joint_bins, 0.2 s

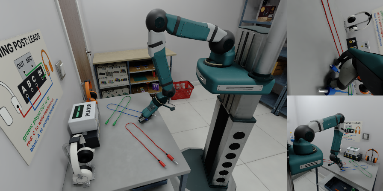R joints -15 65 132 -63 -42, 448 89 0, 35 -33 -88, 68 73 0, 15, tips 17 26 107, 17 68 108, 6 44 74. Torso joints 809. Base. Camera 362 788 594, 10 -85 -51, -99 -9 -4

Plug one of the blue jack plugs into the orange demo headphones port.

128 127 129 130 128 21 128 130 128 128 125 128 128 128 128 128 128 128 128
